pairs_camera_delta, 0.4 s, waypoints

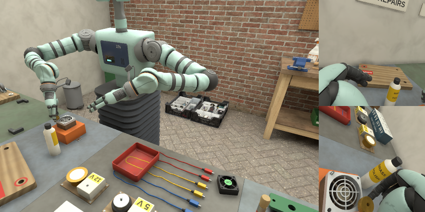R -459 49 853, -4 88 46, 30 45 -84, 17, tips 11 19 104, 13 61 105, 6 37 56. L -222 -10 725, -72 31 62, 50 -38 78, 81, tips 13 10 103, 18 -89 104, 3 -89 105. Base. Camera 544, 3 -89 -45

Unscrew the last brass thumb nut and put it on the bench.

R: position x=+1 y=+0 z=-2 rotation rx=-1.9 ry=+46.3 rz=+23.6 grip=-1 thumb thumb_x=+1 thumb_y=+1 thumb_z=+1 index index_x=+0 index_y=-1 index_z=+0 middle middle_x=-1 middle_y=+0 middle_z=+6 | L: position x=+0 y=+0 z=+0 rotation rx=+0.0 ry=+0.0 rz=-0.1 | base forward=+0 left=+0 turn_left=+0.0
